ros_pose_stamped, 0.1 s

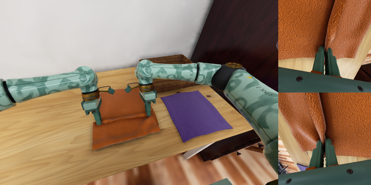R 463 -132 808, -43 1 -90, 90 0 -43, 6. L 476 106 806, -43 1 -90, -90 1 43, 5. Base. Head -14 46. Camera 206 -20 1238, 68 -17 -72, -25 -97 0
right_pose: {position: {x: 0.4635, y: -0.1322, z: 0.8082}, orientation: {x: -0.692, y: -0.687, z: 0.154, w: 0.162}}
right_gripper: {position: 0.0060}
left_pose: {position: {x: 0.4759, y: 0.1055, z: 0.8064}, orientation: {x: 0.684, y: -0.695, z: -0.158, w: 0.156}}
left_gripper: {position: 0.0045}
base: {forward: 0.0000, left: 0.0000, turn_left: 0.000}
head: {pan: -0.250, tilt: 0.799}

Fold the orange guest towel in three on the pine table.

right_pose: {position: {x: 0.4561, y: -0.1353, z: 0.8077}, orientation: {x: -0.691, y: -0.687, z: 0.155, w: 0.162}}
right_gripper: {position: 0.0068}
left_pose: {position: {x: 0.4791, y: 0.1038, z: 0.8058}, orientation: {x: 0.684, y: -0.695, z: -0.158, w: 0.156}}
left_gripper: {position: 0.0042}
head: {pan: -0.248, tilt: 0.799}
